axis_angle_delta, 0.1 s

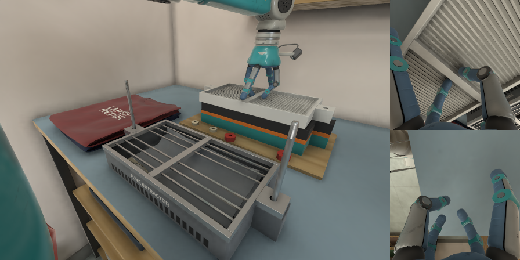R 397 -115 229, 0 0 -100, 80 -61 0, 20, tips 0 -20 123, 75 0 122, 0 14 124, -32 0 123. L 623 317 109, -1 0 -100, 10 -99 0, 20, tips 0 17 122, 96 0 108, 0 -16 126, -95 0 110. Base. Head 47 27. Camera 139 67 251, 61 65 -45, 73 -68 0

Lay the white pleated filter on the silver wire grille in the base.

right position: 0.0 0.0 0.0; gripper: 2.1; thumb: 0.0 0.0 0.0; index: 0.0 0.0 0.0; middle: 0.0 0.0 0.0; ring: 0.0 0.0 0.0
left position: 0.0 0.0 -0.4; rotation: -0.81 0.57 -0.12 0.3; gripper: 1.7; thumb: 0.0 0.0 0.0; index: 0.0 0.0 0.0; middle: 0.0 0.2 0.0; ring: -0.2 0.0 -0.2
base: 0.0 0.0 0.0
head: -0.2 0.0
